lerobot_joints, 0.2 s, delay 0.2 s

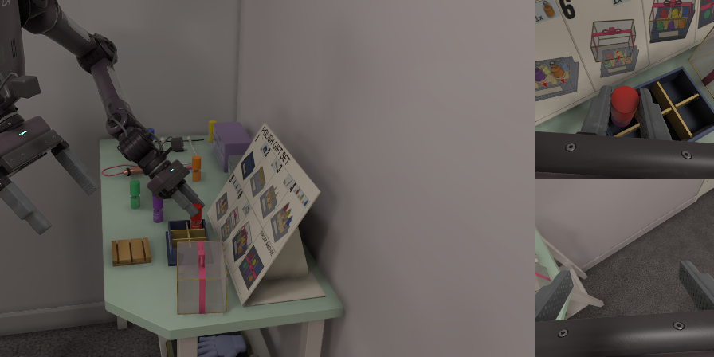R joints 42 126 -47 144 -38 -14 -48, 407 -401 368, 67 -13 -73, -19 -98 0, 110. L joints 27 53 -77 108 12 -41 -118, 497 138 88, 73 -19 -66, -26 -97 0, 27. Torso joints 845. Base. Camera 701 -1079 741, -2 91 -42, 100 5 6
{"right_j1.pos": 42.1, "right_j2.pos": 125.7, "right_j3.pos": -47.1, "right_j4.pos": 143.7, "right_j5.pos": -37.7, "right_j6.pos": -14.0, "right_j7.pos": -47.5, "right_grip.pos": 100, "left_j1.pos": 27.0, "left_j2.pos": 53.0, "left_j3.pos": -76.8, "left_j4.pos": 108.0, "left_j5.pos": 11.5, "left_j6.pos": -41.1, "left_j7.pos": -117.5, "left_grip.pos": 24, "t1.pos": 844.7, "forward.pos": 0.0, "left.pos": 0.0, "turn_left.pos": 0.0}

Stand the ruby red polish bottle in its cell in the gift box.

{"right_j1.pos": 42.0, "right_j2.pos": 125.7, "right_j3.pos": -47.1, "right_j4.pos": 143.7, "right_j5.pos": -37.8, "right_j6.pos": -14.0, "right_j7.pos": -47.5, "right_grip.pos": 100, "left_j1.pos": 26.7, "left_j2.pos": 52.1, "left_j3.pos": -77.4, "left_j4.pos": 106.3, "left_j5.pos": 12.7, "left_j6.pos": -40.2, "left_j7.pos": -118.1, "left_grip.pos": 38, "t1.pos": 844.6, "forward.pos": -0.1, "left.pos": 0.0, "turn_left.pos": 0.0}
